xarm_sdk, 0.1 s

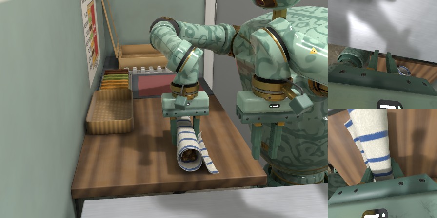R 491 100 36, 0 1 -100, 96 -29 0, 43. L 428 336 110, 0 0 -100, 95 -30 0, 22. Base. Camera 810 809 448, -32 -86 -39, -93 36 -2
right.set_servo_cartesian([490.9, 100.5, 35.8, -179.8, -0.4, 73.3])
right.set_gripper_position(329)
left.set_servo_cartesian([427.7, 335.6, 109.6, -179.9, 0.2, 72.6])
left.set_gripper_position(170)
base.move(0.0, 0.0, 0.0)

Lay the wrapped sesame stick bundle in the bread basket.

right.set_servo_cartesian([490.5, 101.1, 41.7, -179.9, -0.4, 73.3])
right.set_gripper_position(301)
left.set_servo_cartesian([427.5, 335.6, 109.7, -179.9, 0.2, 72.6])
base.move(-0.1, 0.0, 0.0)
